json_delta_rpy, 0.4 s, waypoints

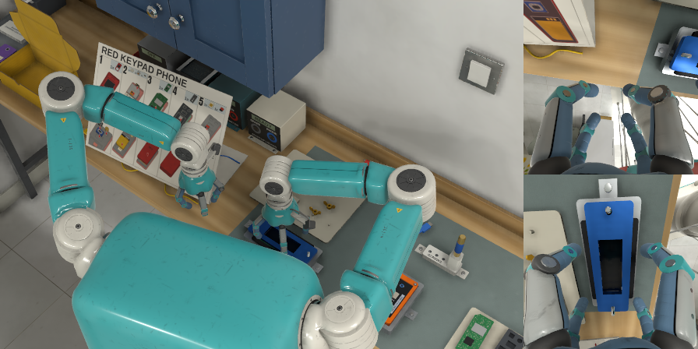R 355 -36 61, 0 -3 -100, -43 90 -3, 97, tips 0 -55 124, 55 0 124, 0 55 123, -55 0 123. L 342 166 109, 0 0 -100, 61 -79 0, 45, tips 0 30 123, 29 0 123, 0 -29 123, -29 0 123. Base. Camera -496 -385 1426, 57 26 -78, 37 -93 -4

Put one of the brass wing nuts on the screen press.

{"right": {"position": {"x": 65.4, "y": -29.2, "z": 26.0}, "rotation": {"roll": 1.7, "pitch": -1.0, "yaw": -18.2}, "grip": 0.58, "thumb": {"thumb_x": 0.0, "thumb_y": 11.0, "thumb_z": 0.0}, "index": {"index_x": -12.3, "index_y": 0.0, "index_z": 0.0}, "middle": {"middle_x": 0.0, "middle_y": -14.0, "middle_z": 0.0}, "ring": {"ring_x": 13.7, "ring_y": 0.0, "ring_z": 0.0}}, "left": {"position": {"x": 0.0, "y": -0.3, "z": -0.1}, "rotation": {"roll": -0.2, "pitch": 0.0, "yaw": -0.1}, "grip": 0.37, "thumb": {"thumb_x": 0.0, "thumb_y": 0.7, "thumb_z": -0.2}, "index": {"index_x": 0.1, "index_y": 0.0, "index_z": 0.1}, "middle": {"middle_x": 0.0, "middle_y": -0.5, "middle_z": -0.3}, "ring": {"ring_x": -0.3, "ring_y": 0.0, "ring_z": 0.7}}, "base": {"forward": 0.1, "left": -0.1, "turn_left": 0.1}}
